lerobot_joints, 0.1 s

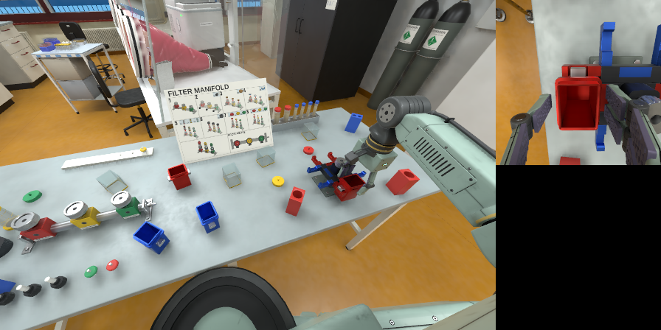R joints 111 101 -83 98 102 -95 78, 475 -453 105, 1 0 -100, 100 -1 1, 67. Torso joints 618. Base. Head -17 46. Camera 233 -24 549, 67 -20 -72, -29 -96 0
{"j1.pos": 111.3, "j2.pos": 101.0, "j3.pos": -82.9, "j4.pos": 97.5, "j5.pos": 101.8, "j6.pos": -94.9, "j7.pos": 77.8, "grip.pos": 56, "t1.pos": 618.0, "forward.pos": 0.0, "left.pos": 0.0, "turn_left.pos": 0.0, "pan.pos": -17.1, "tilt.pos": 45.9}

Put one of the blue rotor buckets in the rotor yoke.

{"j1.pos": 111.0, "j2.pos": 102.7, "j3.pos": -80.1, "j4.pos": 96.6, "j5.pos": 103.8, "j6.pos": -97.5, "j7.pos": 76.5, "grip.pos": 58, "t1.pos": 618.1, "forward.pos": 0.0, "left.pos": 0.0, "turn_left.pos": 0.0, "pan.pos": -17.0, "tilt.pos": 45.9}
